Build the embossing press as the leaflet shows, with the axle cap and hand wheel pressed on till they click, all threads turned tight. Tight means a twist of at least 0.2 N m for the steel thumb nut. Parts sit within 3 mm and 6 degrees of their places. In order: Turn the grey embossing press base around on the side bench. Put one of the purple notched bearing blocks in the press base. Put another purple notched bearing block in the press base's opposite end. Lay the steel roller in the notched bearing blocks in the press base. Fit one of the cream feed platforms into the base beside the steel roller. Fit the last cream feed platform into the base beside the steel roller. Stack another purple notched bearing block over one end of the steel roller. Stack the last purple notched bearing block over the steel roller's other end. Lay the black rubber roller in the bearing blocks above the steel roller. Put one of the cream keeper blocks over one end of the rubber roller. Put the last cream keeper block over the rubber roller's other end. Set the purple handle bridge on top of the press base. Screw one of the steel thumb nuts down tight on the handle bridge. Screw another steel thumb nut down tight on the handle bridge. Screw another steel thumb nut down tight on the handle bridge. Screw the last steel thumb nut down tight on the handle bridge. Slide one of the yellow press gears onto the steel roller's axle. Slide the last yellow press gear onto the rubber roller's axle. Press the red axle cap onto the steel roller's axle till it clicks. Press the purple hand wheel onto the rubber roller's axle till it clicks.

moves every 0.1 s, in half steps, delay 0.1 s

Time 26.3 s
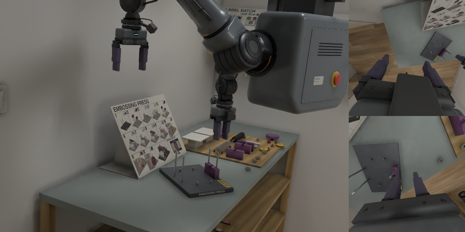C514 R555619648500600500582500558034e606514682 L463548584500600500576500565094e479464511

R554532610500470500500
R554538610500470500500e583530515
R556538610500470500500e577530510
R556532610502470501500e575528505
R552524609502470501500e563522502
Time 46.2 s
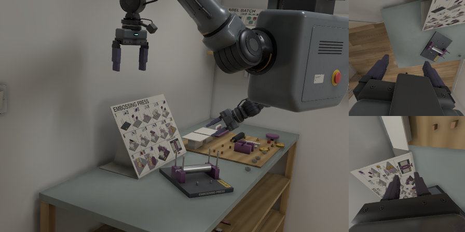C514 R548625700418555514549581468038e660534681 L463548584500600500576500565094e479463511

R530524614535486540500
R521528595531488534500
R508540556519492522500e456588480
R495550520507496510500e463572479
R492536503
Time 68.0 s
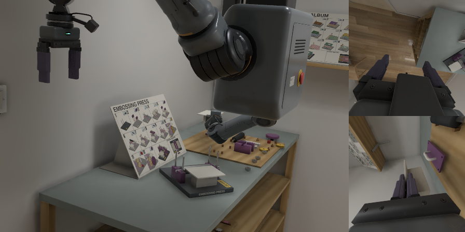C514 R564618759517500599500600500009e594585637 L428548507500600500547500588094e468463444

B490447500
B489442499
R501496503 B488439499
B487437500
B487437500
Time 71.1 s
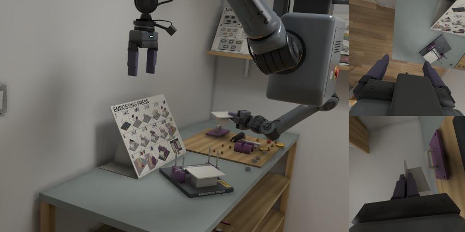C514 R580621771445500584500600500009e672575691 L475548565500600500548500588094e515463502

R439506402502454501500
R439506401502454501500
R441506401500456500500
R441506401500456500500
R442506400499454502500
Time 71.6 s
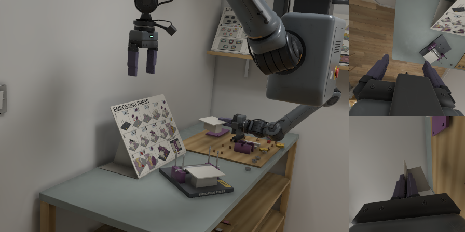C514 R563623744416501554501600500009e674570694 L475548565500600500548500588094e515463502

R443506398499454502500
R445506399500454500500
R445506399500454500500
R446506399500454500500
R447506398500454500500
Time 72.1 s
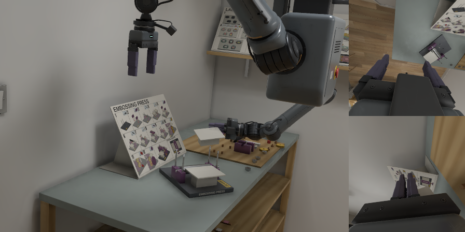C514 R547625717401500515500600500003e669570697 L475548565500600500548500588094e515463503

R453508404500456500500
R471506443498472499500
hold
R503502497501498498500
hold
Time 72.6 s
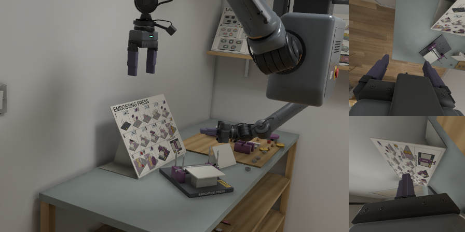C514 R537626699401500487500600499000e663572700 L474548565500600500548500588094e515463502

hold
R513500499513490499500
R529502498529480500528
R547502497544468500500
R561506492555456500500
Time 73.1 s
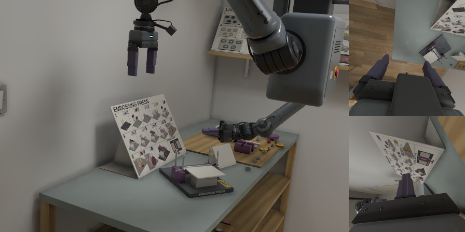C514 R540626698402502481501600507000e663568703 L474548565500600500548500588094e515463502

R570506496561450505500
R572506495561446510500
R575506494557442515500
R574504496553440519500
R571506497547440523500
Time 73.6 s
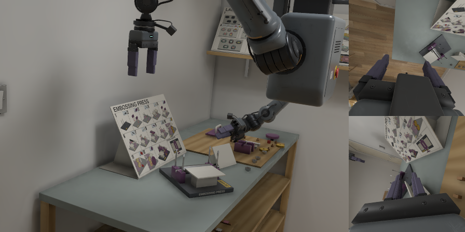C514 R560628696420519443478579557028e661549714 L475548565500600500548500588094e515463502

R564510498540446522500
R543520497526464516500
R521532496512480508500
R508526497505490502500
hold
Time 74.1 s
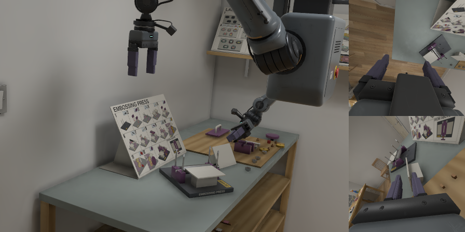C514 R574632696443529423443554562028e655545718 L475548565500600500548500588094e515463503

hold
hold
R488506484
R475512467
R470514460498500499500
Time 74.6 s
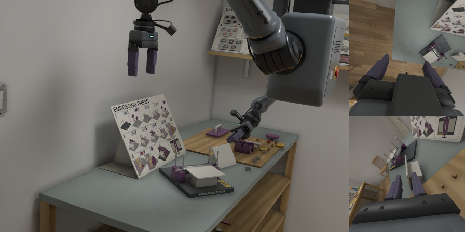C514 R573634695444530423442553562028e654547718 L475548565500600500548500588094e515463502

R471514461
R474514464
R477514468
R483510475
R488506482500500500472
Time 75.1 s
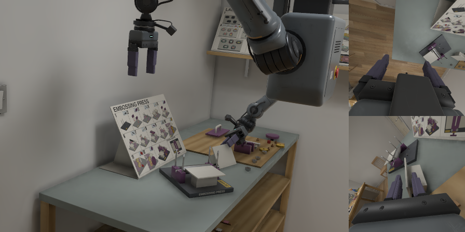C514 R565638685445530422442553562028e651552717 L475548565500600500548500588094e515463502

R495502491
hold
hold
hold
hold
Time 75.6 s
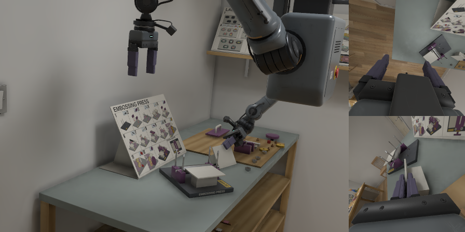C514 R563639682445530422442553562009e650554717 L475548565500600500548500588094e515463502

R500496500
R500478500
R498458499500502500500
R487450494494504495500
R472454485484506491500
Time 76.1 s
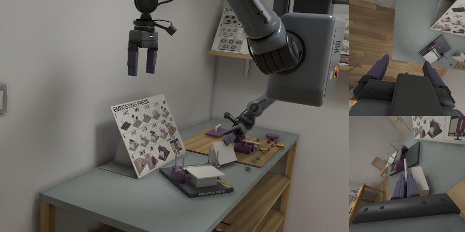C514 R563633682444530423443554562009e653550717 L475548565500600500548500588094e515463502

R443472470472512483500
R424490455463518475500
R415500449458520470500
R415502451457520470500
R414500453456518471500
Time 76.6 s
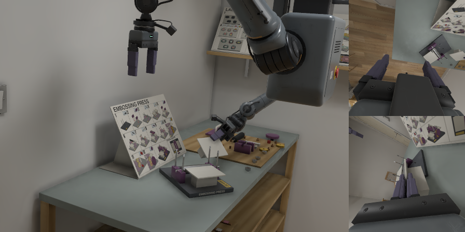C514 R547628673439520423463578550009e649558715 L475548565500600500548500588094e515463502

R414502453454516471500
R416502453454514471500
R418502452455512473500
R435508455462508477500
R457516459472506483500
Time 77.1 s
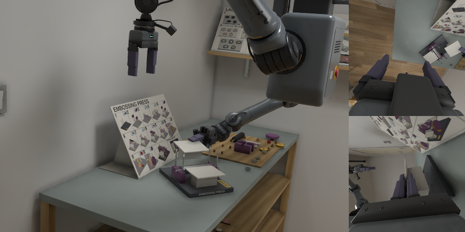C514 R524629660432504427492599513009e636578705 L475548565500600500548500588094e515463503

R484524467484504491500
R503528473
R507518485
hold
hold
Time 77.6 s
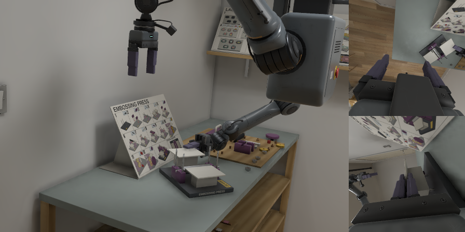C514 R519635652430500429500600500009e632585698 L475548565500600500548500588094e515463502

hold
R501500498
R502500496
R501500492
R502498490
R502498490
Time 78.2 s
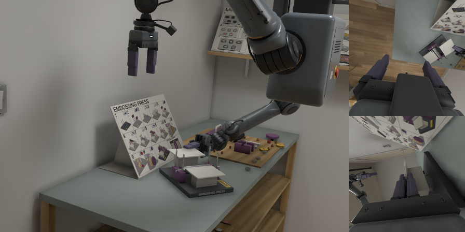C514 R519635651430500429500600500009e632585698 L475548565500600500548500588094e515463502

R503500493
R502500490
R502498490497498501500
R502498490
R502498490
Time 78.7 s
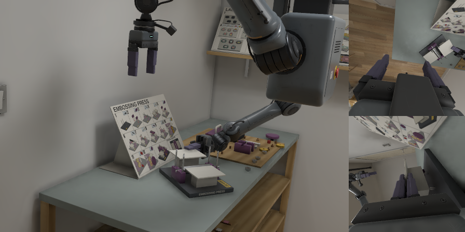C514 R520635648430500429500600500009e633585697 L475548565500600500548500588094e515463502

R502500490
R501504494
R501510498
R500510500
R500510500
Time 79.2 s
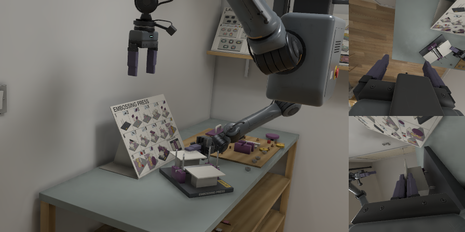C514 R520636646430499428500600499009e632586696 L475548565500600500548500588094e515463502

R499510502
R500512500
R501514498
R503518497
R504522495
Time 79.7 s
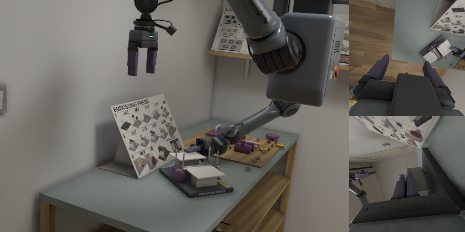C514 R520637647430498428499600498009e631587696 L474548565500600500548500588094e515463503

R503498493
R504496491503500499500
hold
hold
R500502500
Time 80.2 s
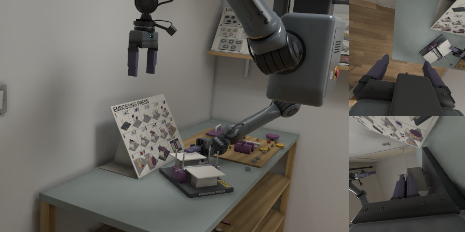C514 R520637647430498428499600498009e631587696 L475548565500600500548500588094e515463502

hold
R501496498503500499500
R501488498
R502484501
hold
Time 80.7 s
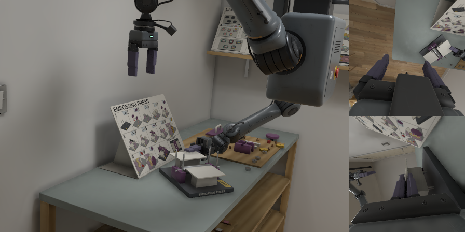C514 R520636646431500428500600500009e632586696 L475548565500600500548500588094e515463502

hold
hold
R499500502501500503500
R500500504506498507500
R500502504505498509500
R499504502
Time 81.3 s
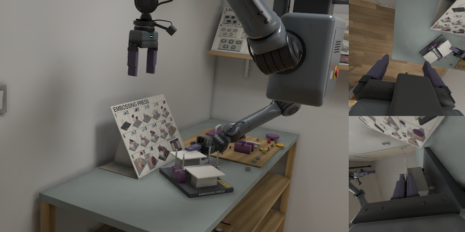C514 R520635647431500428497600502009e632585697 L475548565500600500548500588094e515463502

R501508498
R500510500500500500500
R500510500
R500508500
R500508500
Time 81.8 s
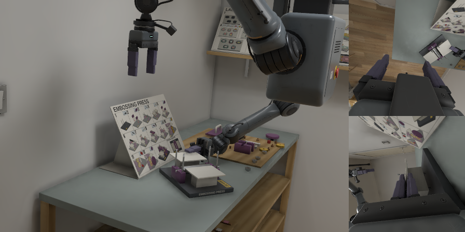C514 R520637647431499427495600503009e631586697 L475548565500600500548500588094e515463502

R499508502
R500508500
R500510500
R500508500
hold
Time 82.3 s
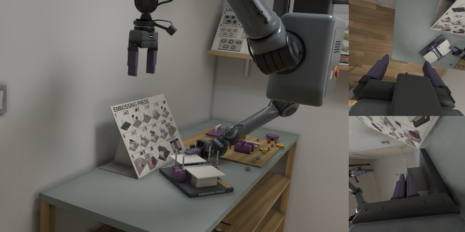C514 R520640647431499427495600503009e630587696 L475548565500600500548500588094e515463502

R501502498500500500515
hold
hold
hold
hold
hold
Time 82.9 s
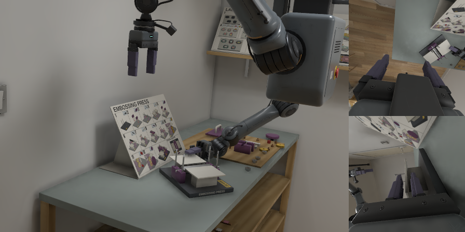C514 R521641647431499427496600503024e629587696 L475548565500600500548500588094e515463502

hold
hold
R489500526
R485498553505500498500
R512496571519500487500
R551496578533500475500
